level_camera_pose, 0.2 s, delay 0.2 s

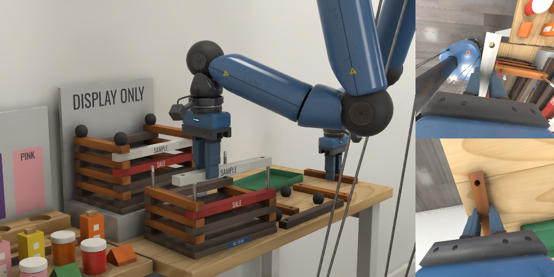R 384 508 1970, 0 100 0, -67 0 -74, 23. L -4 322 1284, 0 100 0, -67 0 75, 23. Base. Camera 1323, 0 19 98, 100 1 0
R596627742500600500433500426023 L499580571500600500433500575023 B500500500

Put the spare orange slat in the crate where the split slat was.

R594618739500600500433500426000 L499580571500600500433500575000
